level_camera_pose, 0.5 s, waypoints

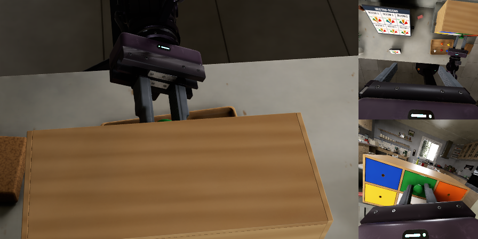R 2 543 403, 11 0 -99, -91 -40 -10, 32. L 257 271 532, 0 100 0, -99 0 -11, 110. Camera 754, 3 79 61, 100 -4 0
R501636351511500401409460490032 L564568383500600500401500489110

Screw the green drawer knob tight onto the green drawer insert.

R501636351511500401449414494034
